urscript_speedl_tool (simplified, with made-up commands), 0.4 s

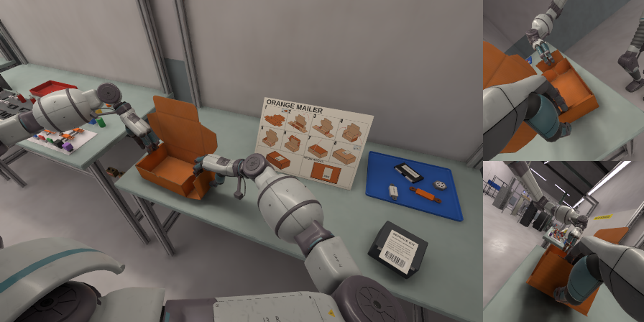R -162 676 593, -46 85 25, -75 -52 41, 43, tips 21 24 154, 30 88 154, 5 88 154. L -442 673 772, 2 100 0, -88 1 48, 29, tips 21 -34 153, 30 -82 155, 6 -83 154. Base. Camera 772, -2 71 71, 100 3 0

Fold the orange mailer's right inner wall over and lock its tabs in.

right: speedl(in_tool([-0.001, 0.129, 0.042, 0.71, 0.01, 0.00]), a=5)
right: rq_move(174)
right: set_thumb([0.001, 0.006, -0.001])
right: set_index([0.000, 0.000, 0.000])
right: set_middle([0.000, 0.000, 0.000])
left: speedl(in_tool([-0.002, -0.014, -0.001, 0.00, 0.00, 0.00]), a=5)
left: rq_move(177)
left: set_thumb([0.000, 0.000, 0.000])
left: set_index([0.000, 0.000, 0.000])
left: set_middle([0.002, 0.001, 0.002])
set_base([0.000, 0.000, 0.000])
